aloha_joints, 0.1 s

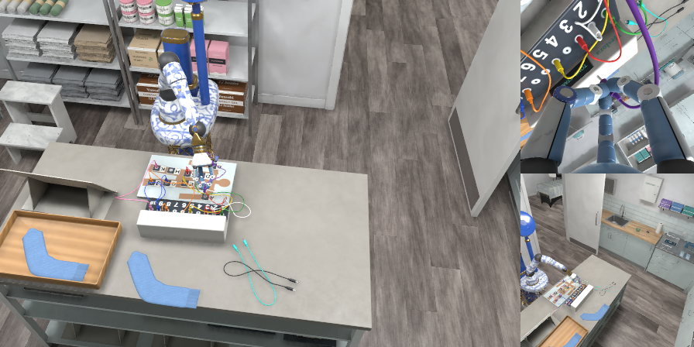R joints -23 24 10 103 -68 16 64, 623 284 190, 70 20 -68, 59 38 72, 0, tips 0 -5 142, 10 1 144, -9 2 144. Torso joints 526. Base. Camera 1869 645 1796, -64 -6 -76, -11 99 1
[-0.407, 0.427, 0.171, 1.800, -1.184, 0.276, 1.112, 0.00, 0.000, -0.005, 0.142, 0.010, 0.001, 0.144, -0.009, 0.002, 0.144, 0.526, 0.000, 0.000, 0.000]

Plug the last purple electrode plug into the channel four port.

[-0.468, 0.501, 0.075, 1.753, -1.176, 0.325, 1.359, 0.13, 0.000, 0.010, 0.132, -0.017, -0.010, 0.124, 0.019, -0.010, 0.123, 0.526, 0.000, 0.000, 0.000]
